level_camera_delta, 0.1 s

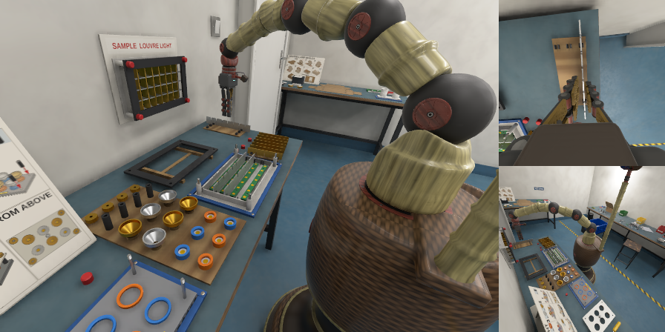R -82 324 1072, 0 100 -2, 41 2 91, 13. Base. Camera 412, 4 50 86, 100 -7 0

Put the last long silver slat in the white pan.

R499513503501498500500 B500500500
